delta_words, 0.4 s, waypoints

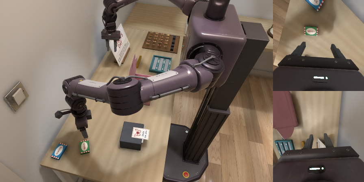R -144 725 1033, 0 98 -17, -98 4 20, 37. L -236 812 500, 0 100 0, -24 0 97, 89. Base. Camera 939, 2 74 68, 100 -2 0

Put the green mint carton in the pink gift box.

R right 1 tipaway 0 L left 13 down 41 near 46 B500500500
